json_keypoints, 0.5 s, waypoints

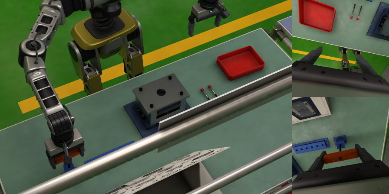R 549 -478 1050, 0 -1 -100, -8 -100 1, 89. L 371 224 1131, 0 0 -100, -11 -99 0, 110. Base. Camera 1295 -699 2374, -49 35 -80, 56 83 2
{"right": {"points": [548.3, -476.6, 1170.4, 553.0, -423.6, 1049.7, 544.3, -532.6, 1051.0]}, "left": {"points": [370.7, 223.8, 1251.2, 363.8, 159.2, 1131.2, 377.7, 288.2, 1131.2]}, "base": [0.0, 0.0, 0.000]}

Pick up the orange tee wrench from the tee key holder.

{"right": {"points": [545.9, -465.1, 1253.1, 524.6, -421.8, 1132.5, 568.3, -511.1, 1133.7]}, "left": {"points": [370.7, 223.7, 1251.3, 363.7, 159.0, 1131.4, 377.6, 288.3, 1131.3]}}
